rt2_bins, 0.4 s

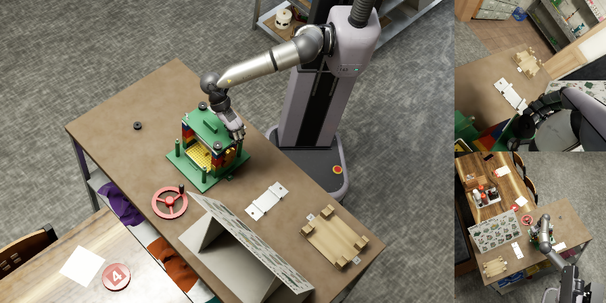R 406 -436 197, -1 1 -100, 74 67 -1, 33, tips 13 16 104, 17 62 105, 3 62 105, -10 62 102. Base. Camera 1411 -587 1646, -54 7 -84, 5 100 6

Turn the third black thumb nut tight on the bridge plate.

0 128 129 128 128 128 128 173 128 131 128 128 125 128 128 125 128 128 125 128 128 128 128
